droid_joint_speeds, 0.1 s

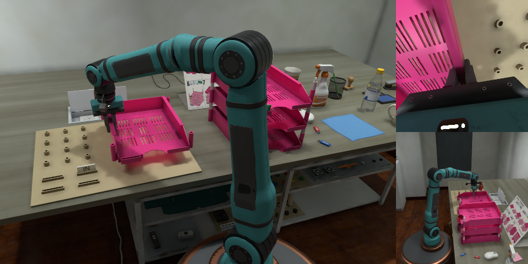R joints -29 5 107 -3 70 37, 607 288 87, -1 -5 -100, 12 99 -5, 14. Camera -483 514 734, 75 -41 -52, -46 -89 4

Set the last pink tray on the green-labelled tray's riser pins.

[0.09, -0.14, -0.22, 0.00, 0.36, -0.11, 1.00]
